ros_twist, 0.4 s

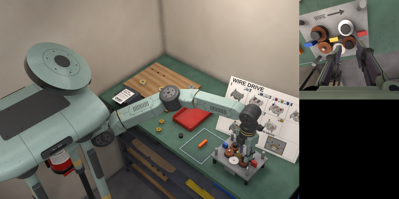R 656 -490 136, 0 1 -100, -14 -99 -1, 37. Camera -169 -1031 1335, 42 62 -66, 77 -63 -10

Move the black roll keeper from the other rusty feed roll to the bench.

twist: {linear: {x: 0.002, y: -0.001, z: -0.012}, angular: {x: 0.00, y: 0.00, z: 0.00}}
gripper: {position: 0.037}
